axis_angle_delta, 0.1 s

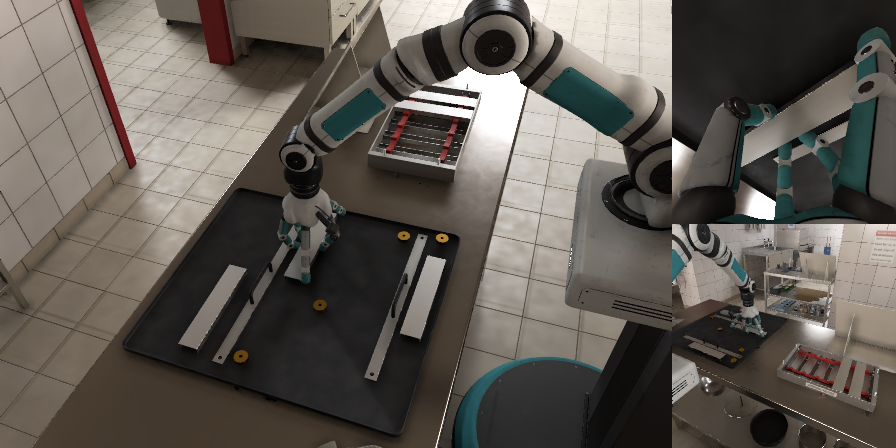R 675 93 19, 0 0 -100, 100 -1 0, 39, tips 0 -28 146, 106 -34 135, 15 23 146, -15 23 146, -106 -34 135. Base. Camera 278 907 933, 27 -67 -69, -94 -34 -4

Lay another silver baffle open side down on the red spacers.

position: 0.0 0.0 0.0; rotation: -0.24 0.18 0.95 0.1; gripper: 2.5; thumb: 0.0 1.2 -0.6; index: -0.6 0.2 0.5; middle: -0.4 -0.8 -0.4; ring: 0.4 -1.0 -0.4; little: 0.6 0.2 0.5
base: 0.0 0.0 0.0
